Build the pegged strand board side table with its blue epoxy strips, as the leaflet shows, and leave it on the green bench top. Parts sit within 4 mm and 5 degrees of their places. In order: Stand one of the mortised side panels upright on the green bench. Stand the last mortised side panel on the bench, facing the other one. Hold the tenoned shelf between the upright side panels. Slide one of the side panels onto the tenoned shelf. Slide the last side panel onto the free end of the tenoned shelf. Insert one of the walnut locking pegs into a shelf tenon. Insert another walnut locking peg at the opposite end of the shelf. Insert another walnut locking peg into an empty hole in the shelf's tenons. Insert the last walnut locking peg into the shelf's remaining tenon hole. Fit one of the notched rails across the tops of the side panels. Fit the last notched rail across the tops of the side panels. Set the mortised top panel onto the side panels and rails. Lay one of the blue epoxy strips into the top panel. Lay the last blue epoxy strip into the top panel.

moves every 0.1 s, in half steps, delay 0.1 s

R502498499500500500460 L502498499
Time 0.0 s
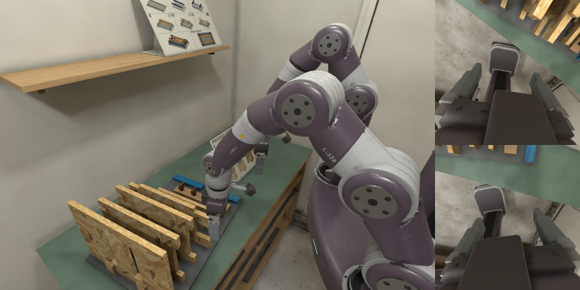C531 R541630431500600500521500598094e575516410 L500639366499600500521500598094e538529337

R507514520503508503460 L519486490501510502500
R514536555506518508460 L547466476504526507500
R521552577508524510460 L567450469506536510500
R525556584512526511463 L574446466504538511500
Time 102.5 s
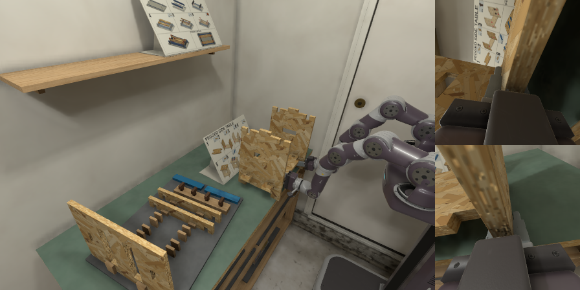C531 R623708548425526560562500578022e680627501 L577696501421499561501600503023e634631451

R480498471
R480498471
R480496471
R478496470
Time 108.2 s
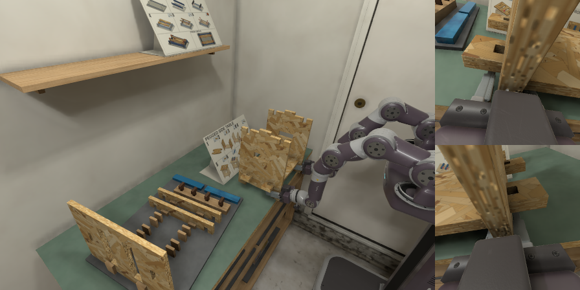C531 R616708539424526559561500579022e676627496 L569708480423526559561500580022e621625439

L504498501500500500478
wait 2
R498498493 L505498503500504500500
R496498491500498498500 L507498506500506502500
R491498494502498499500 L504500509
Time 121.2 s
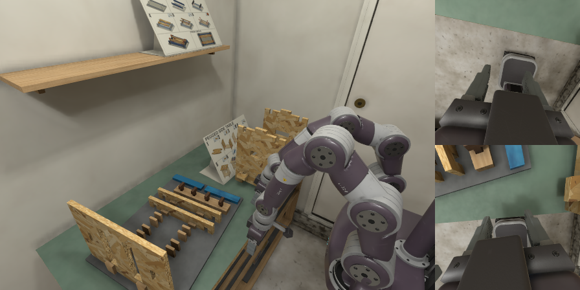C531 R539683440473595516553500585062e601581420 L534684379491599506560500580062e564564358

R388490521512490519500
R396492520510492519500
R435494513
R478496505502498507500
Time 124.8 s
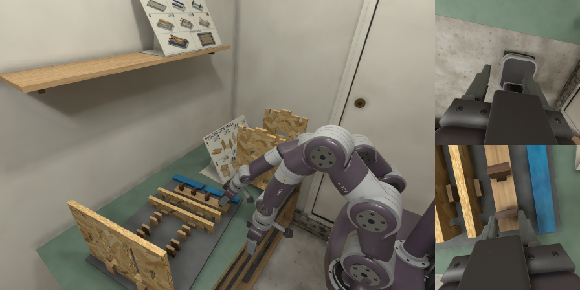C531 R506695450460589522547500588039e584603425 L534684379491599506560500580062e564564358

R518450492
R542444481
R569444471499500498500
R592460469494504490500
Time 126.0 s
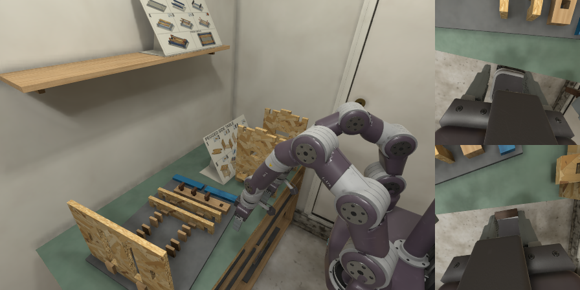C531 R560681436483598512557500582039e613572419 L520683409479597512555501584062e561572371

R608500479488508483500 L453492602509494513500
R567498485493506488500 L453492602509494513500
R526498494 L453492602509494514500
R505500497 L451492601509494514500
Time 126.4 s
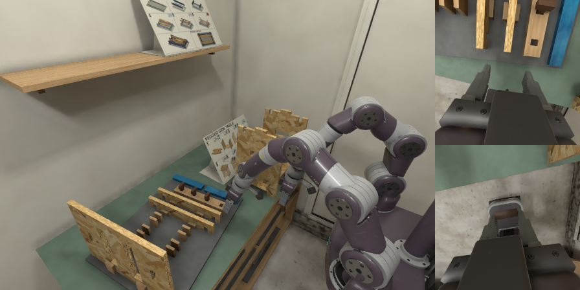C531 R575681433491599507560500580039e619568418 L510682431470594516551501586062e558580382

L451492601511494513500
L453492602511494513500
L457492593509494513500
L473492559
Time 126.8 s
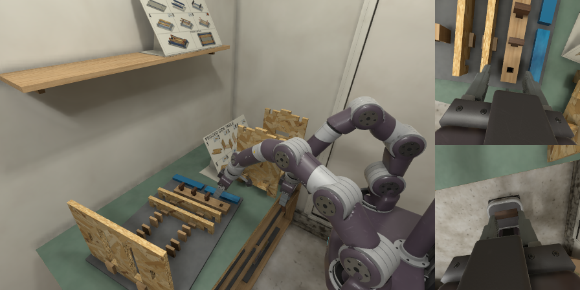C531 R575682433492599507560500580039e619568418 L499681452462590520547500588062e556593392

L491496522505500505500
L500496502
hold
L500496498500500500500
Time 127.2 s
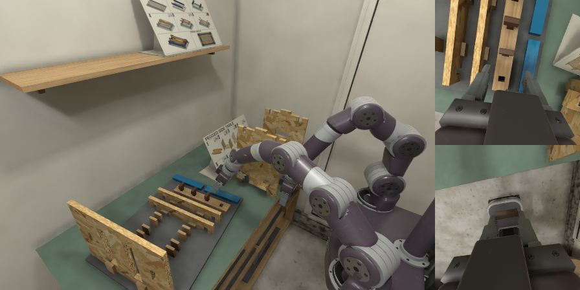C531 R575681433492599507560500580039e619568418 L498681455460589521547500588062e556595393

hold
hold
R500500498
hold
hold
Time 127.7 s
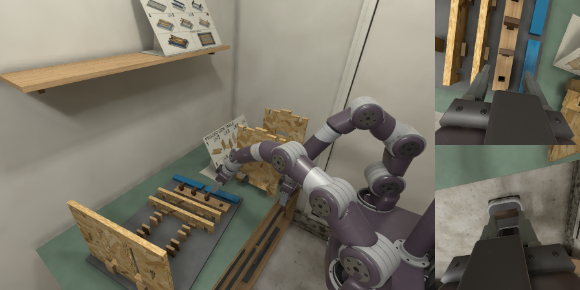C531 R575682433492599507560500580039e619569418 L498681455460589521547500588062e556595393

hold
L489524504
L475550508
L471562510
L471560508
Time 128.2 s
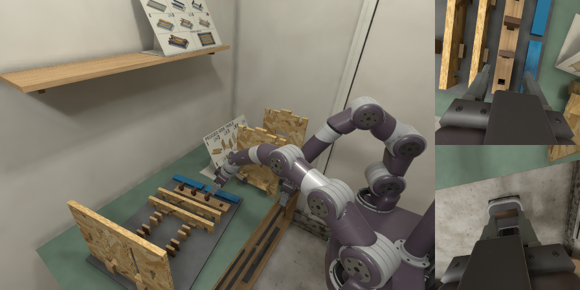C531 R575682433491599507560500580039e619569418 L494687456460589521547500588062e552604395

L476550507
L482540506
L486530505
L489524504
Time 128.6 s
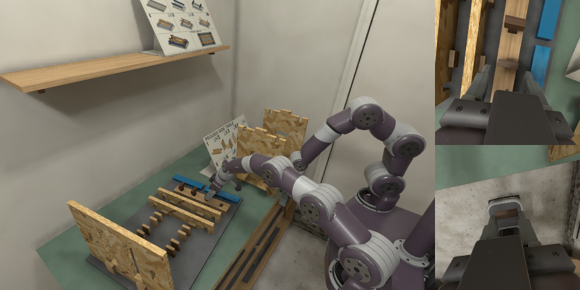C531 R575682433492599507560500580039e619569418 L489698458460589521547500588062e549614397

L493514502
hold
L502498499
hold
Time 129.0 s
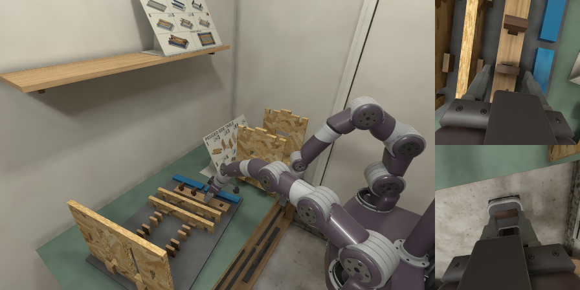C531 R575682433492599507560500580039e619569418 L488701458460589521547500588062e549617397

L502498499502500500460
L500498498500500500460
L500498498500500500460
L500498498500500500490
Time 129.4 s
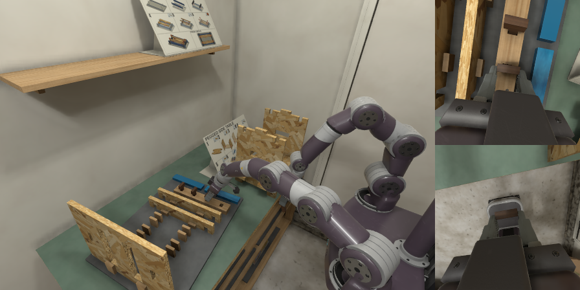C531 R575682433492599507560500580039e619569418 L488701458460589521547500588039e549617397

L502498499500500500490
L502498499500500500490
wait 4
L500480498
L502460499
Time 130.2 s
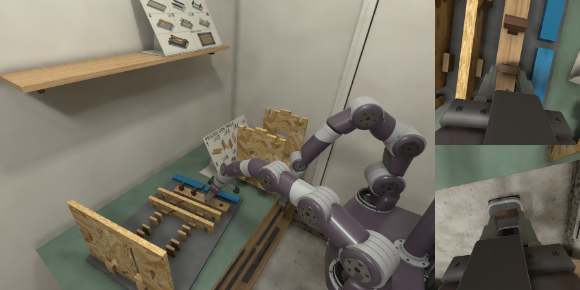C531 R575682433492599507560500580039e619569418 L488701458460589521547500588039e549616397

L507450496
L515448489
L535444473
L556442456498500500500
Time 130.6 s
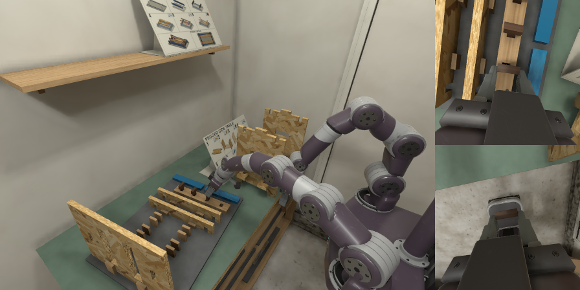C531 R575682433492599507560500580039e619569418 L490690457460589522547500588039e552604395

L563458433495502495500
L560478414492504490500
L552492403493504488500
L548498401491506486500
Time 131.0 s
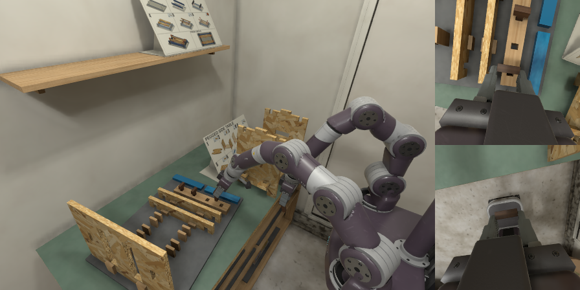C531 R575682433492599507560500580039e619569418 L503683442464591520549500587039e557586386

L549498399491506486500
L551498399491506487500
L551498397491506487500
L551498397491506487500
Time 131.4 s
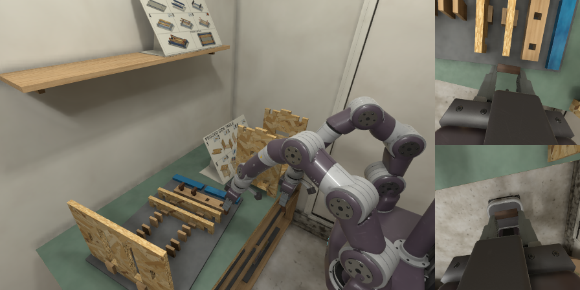C531 R575682433492599507560500580039e619569418 L513682422473595517553500585039e560575375

L551500397491506486500
L551498399489506485500
L551498399491506487500
L551498399491506487500
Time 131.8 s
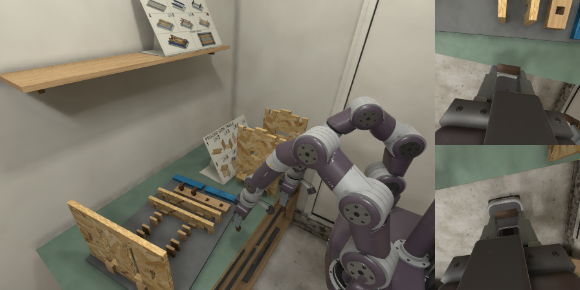C531 R575682433492599507560500580039e619569418 L524682400482598512557500582039e563568365

L550498401491506487500
L547498406491506487500
L531498440
L511498478
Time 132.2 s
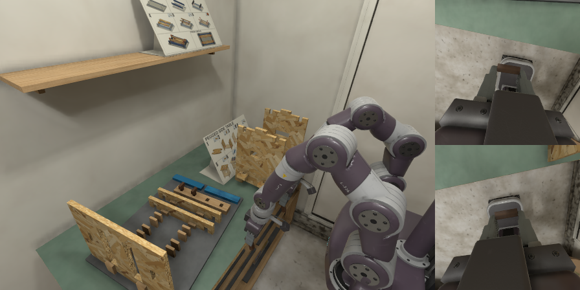C531 R575682433492599507560500580039e619569418 L534682380490599507560500580039e566563356

L501498496499500498500
L500500500
hold
hold
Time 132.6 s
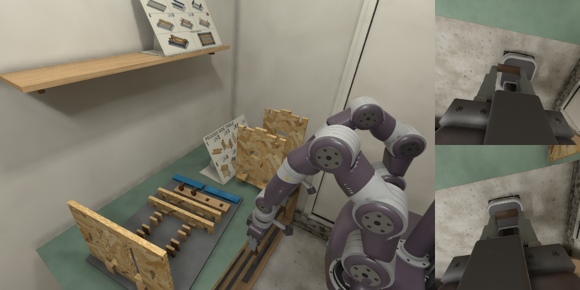C531 R575682433492599507560500580039e619569418 L534682379492599506560500580039e566563356

hold
B500498500
B500490500
B500480500
B500469500
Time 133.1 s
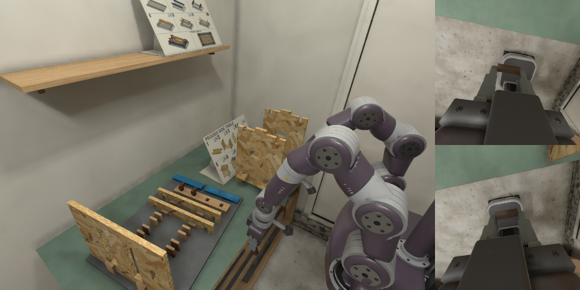C531 R576682435492599507560499580039e621569422 L535682381492599507560499580039e568563360

B500459500
L505496503 B500450500
B500444500
B499438500
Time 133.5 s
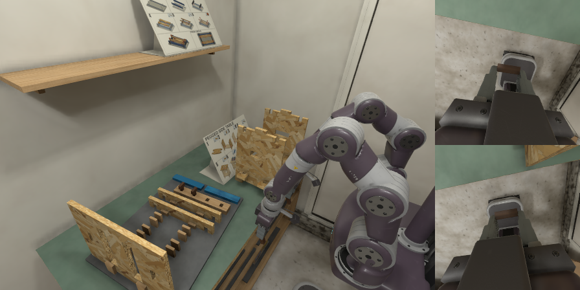C531 R588682450492599507560500580039e633569438 L547682396492599506560500580039e580563376

B499434500
B500432499
B500431499
B500434500
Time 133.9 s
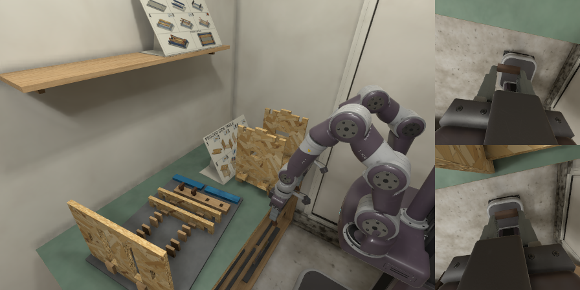C531 R605682472492599507561500580039e651569460 L564682419492599507560500580039e598563398

B500436500
B500441500
B500448500
B500456500
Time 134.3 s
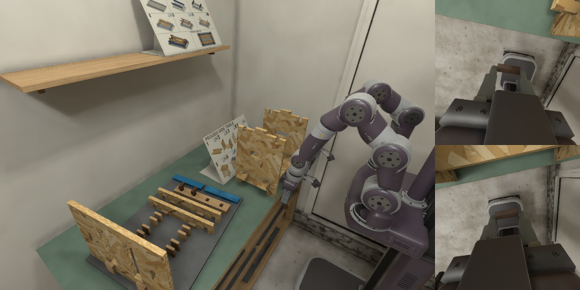C531 R621682494491599506560500580039e666569481 L581682440492599506560500580039e613563419

B500464500
B499474500
B500485500
hold
